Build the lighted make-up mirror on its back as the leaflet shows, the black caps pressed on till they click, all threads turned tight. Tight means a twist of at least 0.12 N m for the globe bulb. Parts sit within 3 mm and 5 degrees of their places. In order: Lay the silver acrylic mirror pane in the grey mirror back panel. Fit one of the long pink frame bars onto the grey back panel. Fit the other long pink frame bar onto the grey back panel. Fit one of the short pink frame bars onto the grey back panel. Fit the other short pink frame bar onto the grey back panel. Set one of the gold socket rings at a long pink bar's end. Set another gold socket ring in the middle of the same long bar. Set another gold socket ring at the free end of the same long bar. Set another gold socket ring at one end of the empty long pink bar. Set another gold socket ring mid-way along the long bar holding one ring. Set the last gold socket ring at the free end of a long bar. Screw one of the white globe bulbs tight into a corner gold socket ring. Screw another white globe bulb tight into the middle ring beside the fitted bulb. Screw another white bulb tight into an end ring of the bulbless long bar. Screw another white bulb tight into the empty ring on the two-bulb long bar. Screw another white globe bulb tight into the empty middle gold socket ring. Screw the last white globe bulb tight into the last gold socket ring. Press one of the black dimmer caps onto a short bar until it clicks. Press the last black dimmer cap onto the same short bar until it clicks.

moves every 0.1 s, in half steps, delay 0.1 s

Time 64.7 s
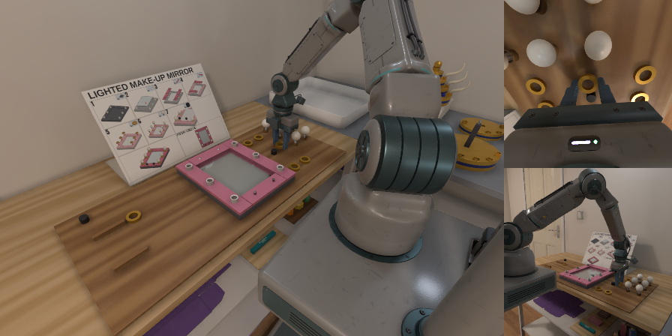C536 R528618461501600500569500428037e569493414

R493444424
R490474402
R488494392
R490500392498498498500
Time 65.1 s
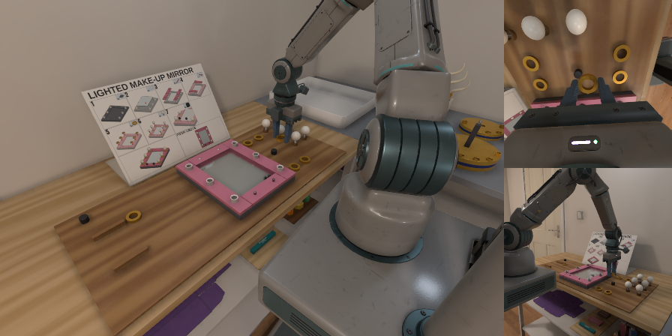C536 R527608447500600501570501428037e569484405

R490502392
R489504398
R493516422
R495528452500498500500
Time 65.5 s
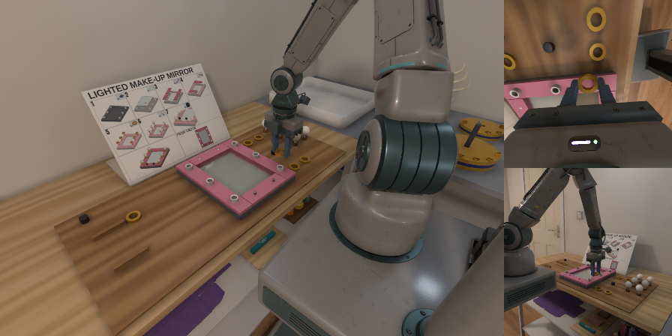C536 R525608426500600500570500429037e563475397

R498526480
R499516494
hold
R500504500
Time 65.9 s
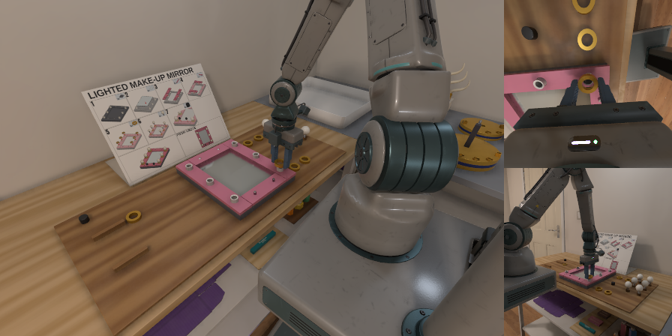C536 R524613419500600500571500430037e558476398

hold
hold
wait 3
R500502500
R500506500500504500500
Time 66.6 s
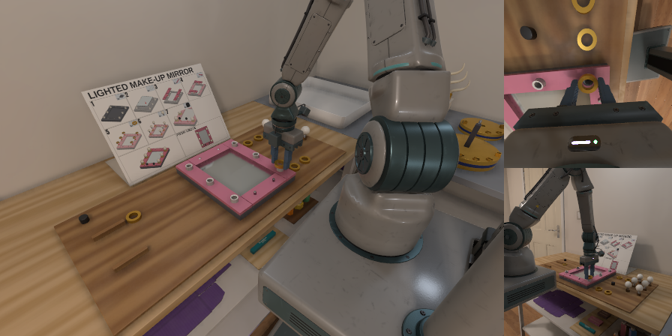C536 R524613419500600500571500430037e557476398

R500508500500516500500
R500508500500530500500
R500506500500540500500
R500504500500542500500
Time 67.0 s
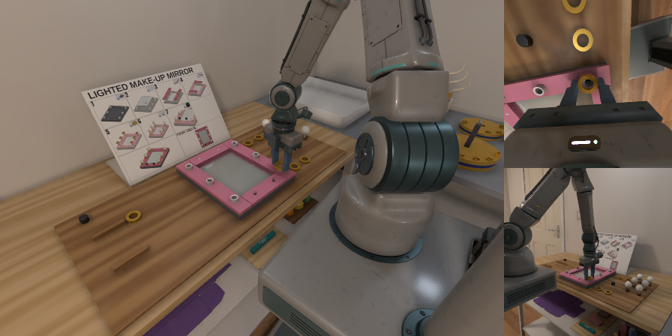C536 R524615419500600500560500420037e555476398

R500504500500542500500
R500504500500538500500
R500502500500524500500
hold
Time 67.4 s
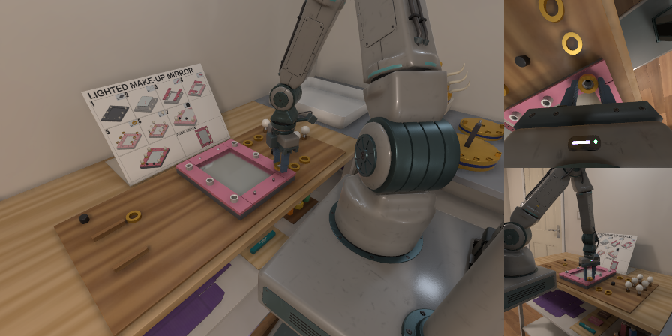C536 R524616419500600500535500406037e551476397

hold
R500508500500500500500
R500514500
R500512500
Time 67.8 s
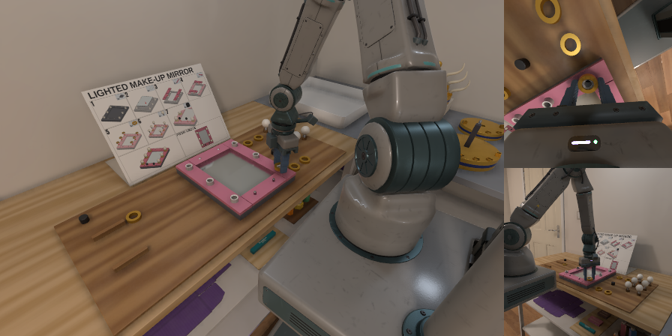C536 R524617419500600500535500406037e550477398

hold
hold
R500500500500500500513
hold
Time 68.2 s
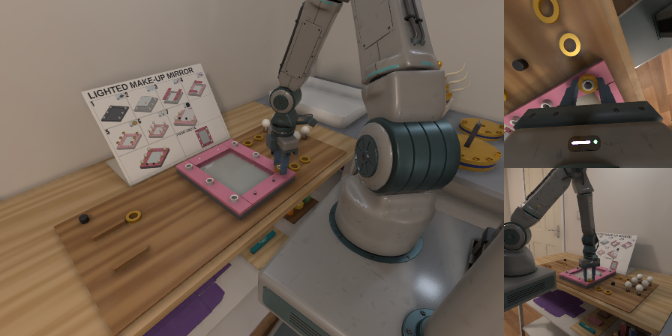C536 R524618419500600500535500406038e550477399

hold
hold
R500494500
R500480500
R500476500
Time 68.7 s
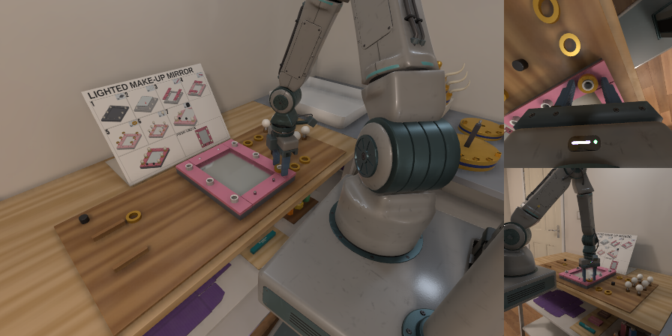C536 R524617419500600500535500406050e550477398

hold
hold
R500500500
hold
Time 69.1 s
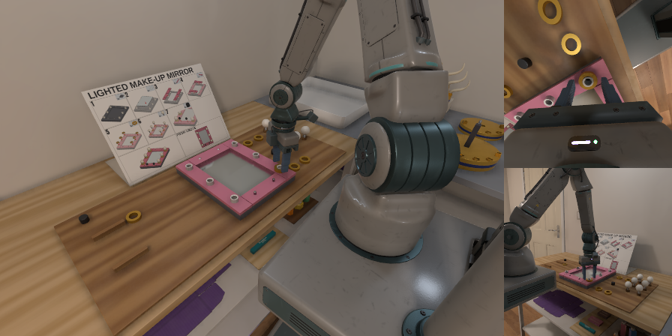C536 R524614419500600500535500406050e552475397

R502496502500498500500
R516482517500490500500
R537470535500480500500
R560474556500472500500
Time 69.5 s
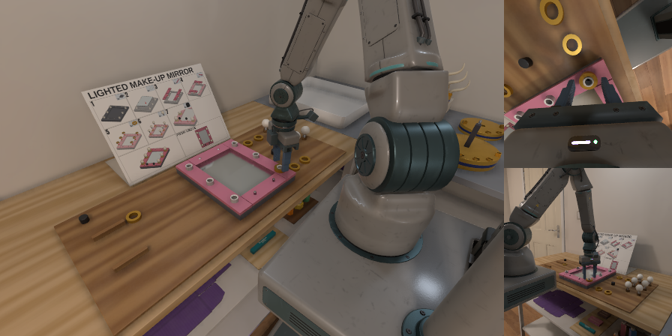C536 R526612421500600500539500408050e558474396

R575490571500468500500
R582504580500466500500e591530523
R581512576500466500503
R560528558500470500500
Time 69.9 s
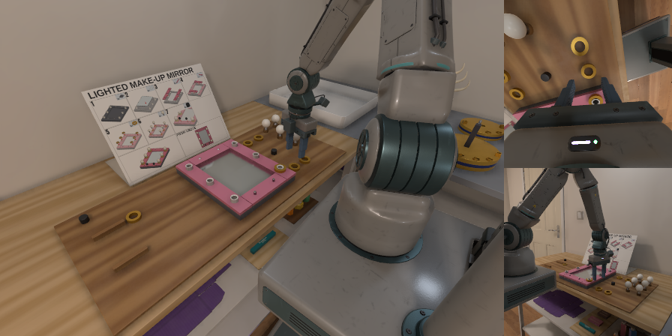C536 R541610435500600500558500419050e575479399

R537542535500478500500
R514540515502488500500
R505524505502494500500
R500510500
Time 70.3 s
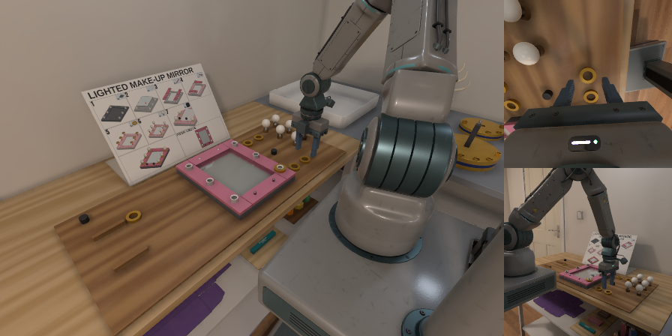C536 R548617442500600500569500427053e579485404

hold
hold
hold
hold
hold
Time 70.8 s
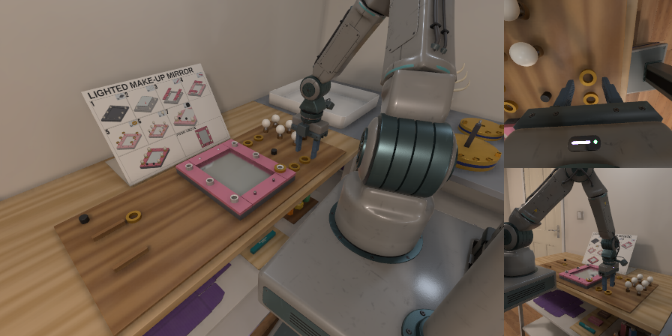C536 R548618442500600500569500428053e579485405

hold
R500520500
R500538500
R498540500
R500528500
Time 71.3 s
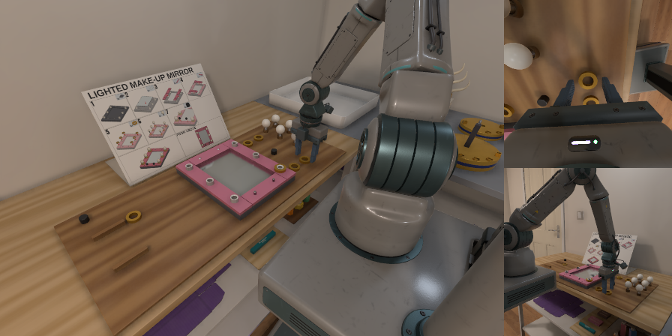C536 R548624442500600500569500428053e577489408

hold
hold
R500502500
R500502500500500500460
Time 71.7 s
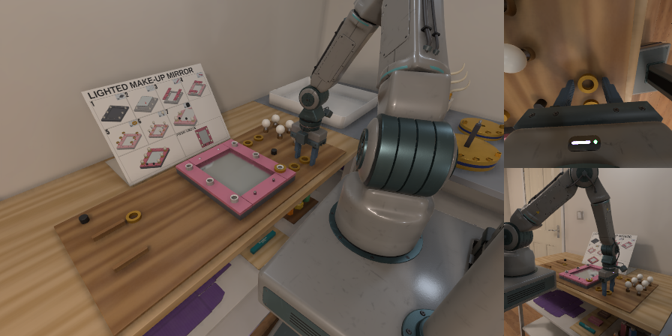C536 R548625442500600500569500428053e577490409

R500502500500500500460
R498502500500500500463
hold
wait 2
R498470500
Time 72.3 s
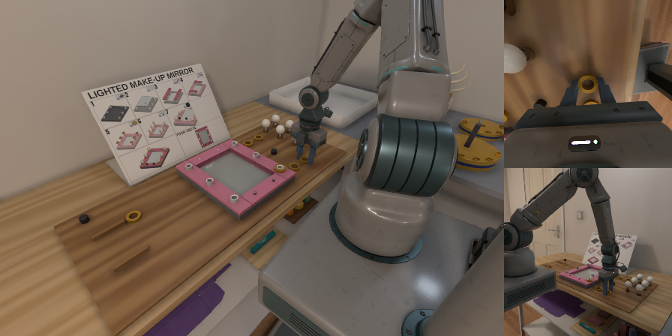C536 R548625442500600500569500428037e576490409

R494438499
R477416497
R452422494500498500500
R423448493
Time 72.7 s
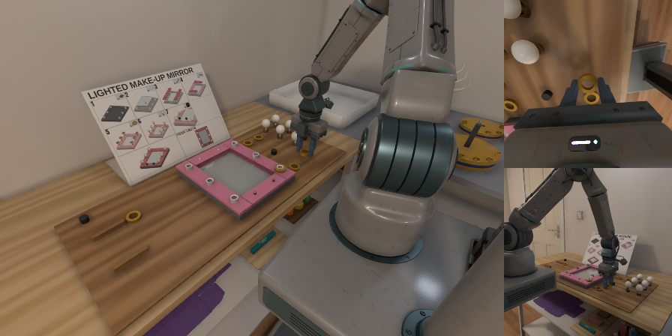C536 R545613441500600500569500428037e577481401

R401474489
R393494489498498500500
R389500488
R391502488500498502500
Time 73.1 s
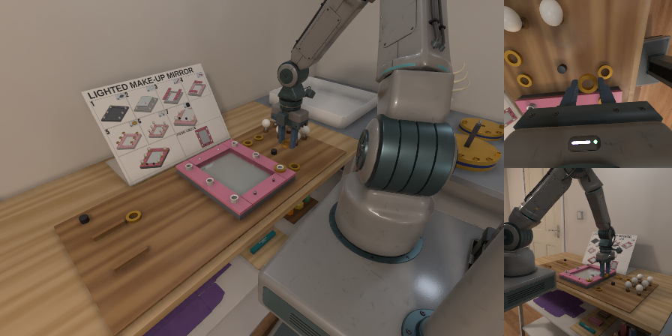C536 R528608440501600500570499429037e568480402

R397502488
R423516493
R454528494
R479526499
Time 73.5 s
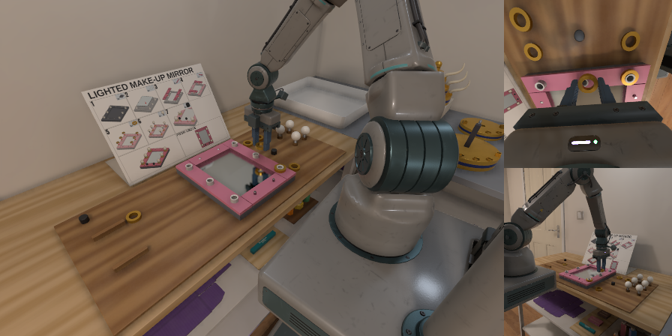C536 R507610438500600500571500429037e554485407

R494516499
hold
R500504500
hold
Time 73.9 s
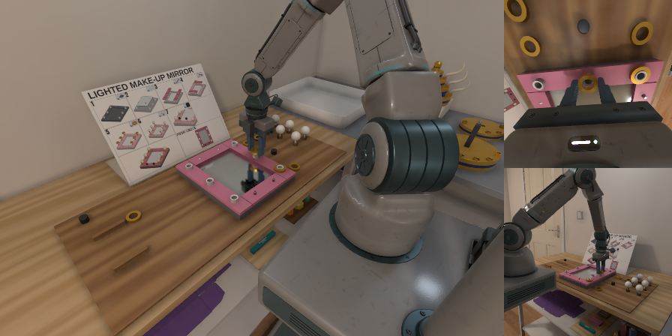C536 R505613438500600500571500429037e553486408

hold
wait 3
R500502500
R500506500500502500500
R500508500500516500500e497506505
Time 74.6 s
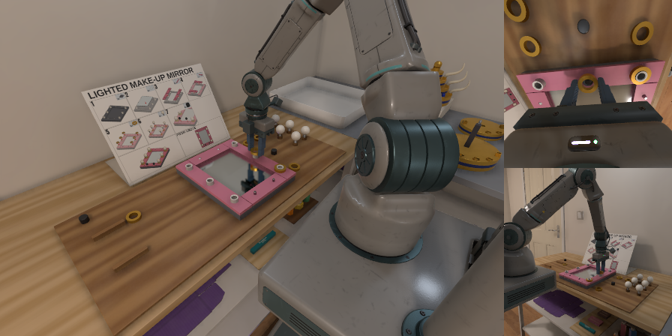C536 R505614438500600500571500429037e552486408

R500508500500530500500
R500506500500538500500
R500504500500540500500
R500504500500542500500
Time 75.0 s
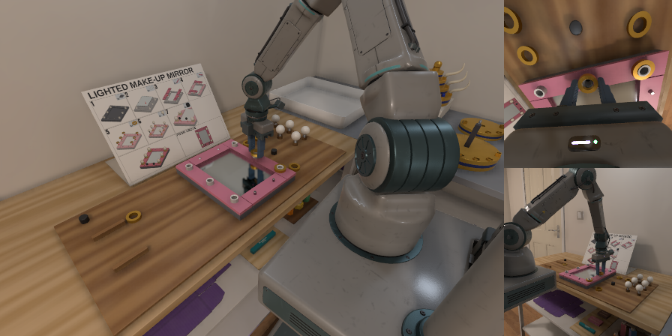C536 R505615438500600500555500416037e550486408

R500506500500540500500
R500502500500526500500
hold
hold
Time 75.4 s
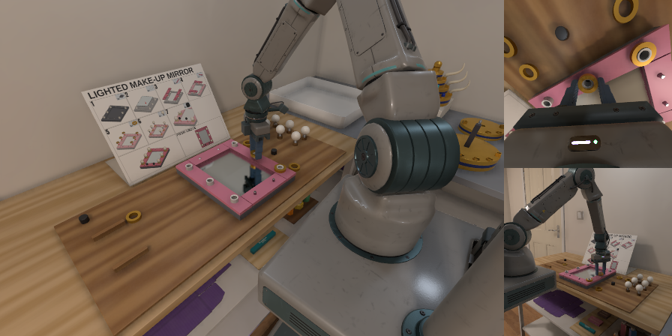C536 R505616437500600500534500406037e548486407

hold
R500508500
R500514500
R500514500
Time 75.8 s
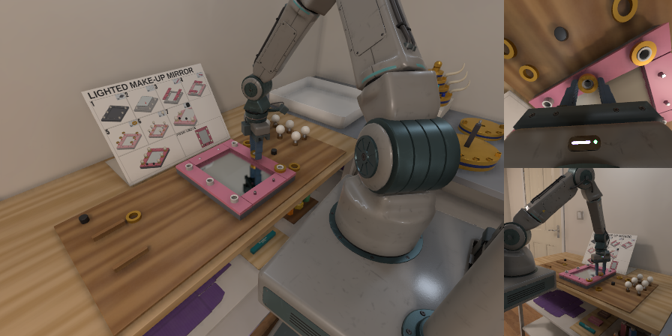C536 R505617438500600500534500406037e547486408

hold
hold
R500500500500500500513
hold
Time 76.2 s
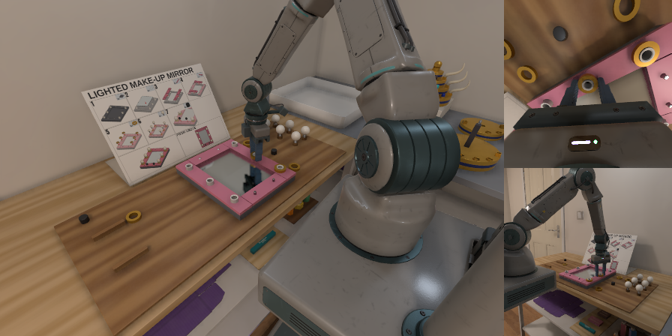C536 R505618438500600500535500406037e547487408

hold
hold
R500498500
R500486500
R500476500
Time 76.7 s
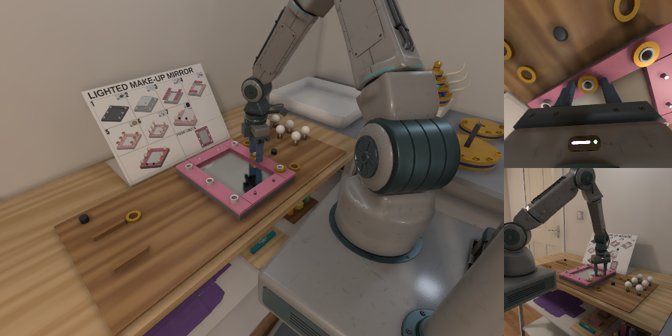C536 R505617438500600500535500406050e547486407

R500480500
hold
R500500500
hold
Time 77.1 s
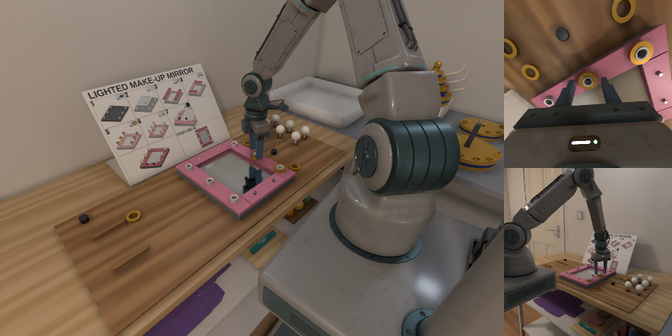C536 R505614438500600500535500406050e548485406

hold
R503482522500492500500
R505468548500484500500
R506472581500478500500
R506490601500474500500
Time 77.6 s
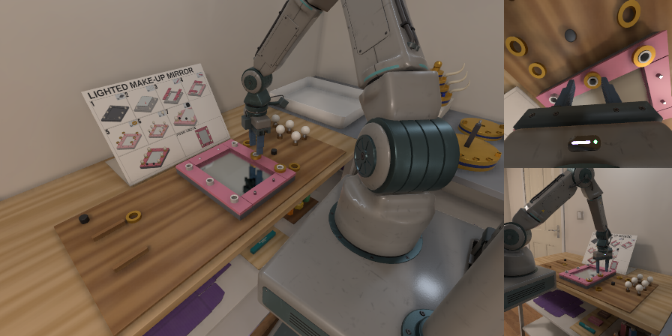C536 R506610444500600500541500409050e552486408

R509500613500474500500
R509500615500474500500
R509504613500472500500
R507514605502472500500
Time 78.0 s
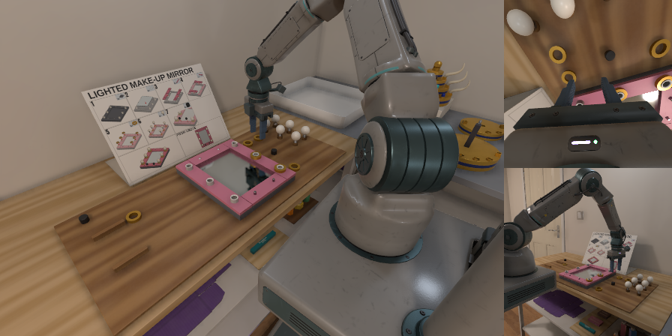C536 R508610466500600500557500418050e557499418

R507532576502478500500
R502542545502484500500
R500536518
R499522506500496502500
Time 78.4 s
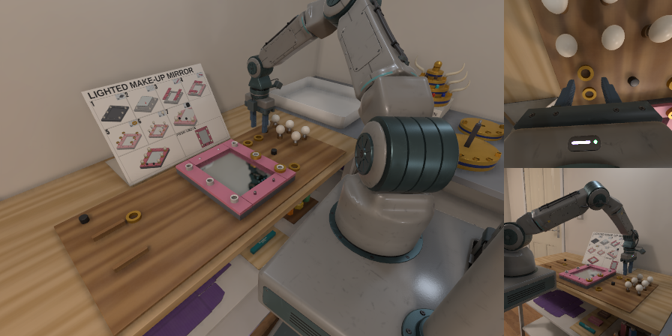C536 R509615480500600500568499426050e556508423

hold
hold
hold
hold
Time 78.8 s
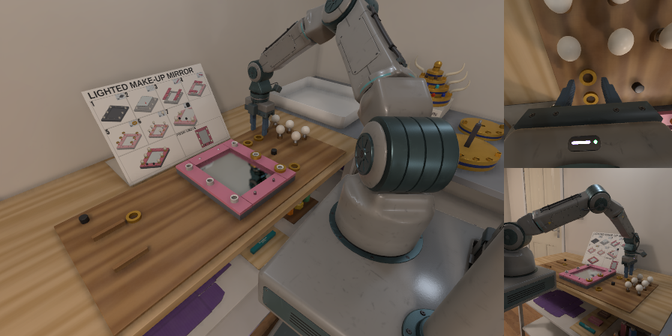C536 R509618480500600500569500428050e556510424

R500502500
hold
hold
hold
